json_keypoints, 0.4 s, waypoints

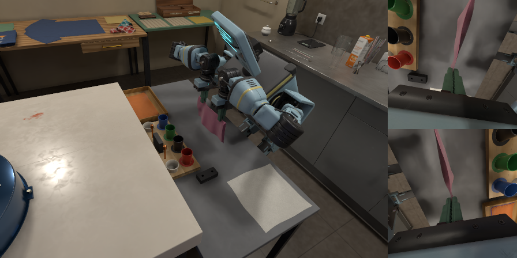R 390 -33 967, 4 -1 -100, 100 2 4, 2. L 390 132 969, 3 1 -100, -100 -1 -3, 2. Base. Camera 934 790 1604, -40 -65 -65, -88 47 7
{"right": {"points": [385.5, -31.4, 1087.3, 378.8, -32.8, 967.0, 400.7, -32.4, 967.8]}, "left": {"points": [387.1, 130.9, 1088.8, 379.5, 131.8, 968.5, 401.3, 132.1, 969.1]}, "base": [0.0, 0.0, 0.000]}

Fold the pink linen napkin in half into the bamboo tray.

{"right": {"points": [395.9, -71.9, 1090.6, 390.7, -74.0, 970.3, 410.7, -73.7, 971.1]}, "left": {"points": [396.7, 90.7, 1091.9, 391.7, 90.9, 971.6, 411.7, 91.1, 972.4]}, "base": [0.0, -0.3, 0.000]}
